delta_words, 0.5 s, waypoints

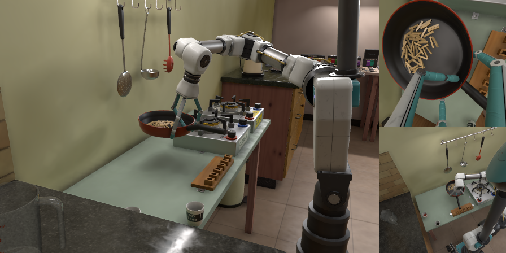R -45 410 1218, -26 95 18, 74 31 -60, 101, tips 0 37 172, 58 32 199, -59 32 200. Camera 1357, 0 31 95, 100 -1 0

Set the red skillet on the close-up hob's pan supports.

R right 118 up 26 away 171 tipnear 1 cw 9 tipright 1 close 15t500511489i490487501m509487501
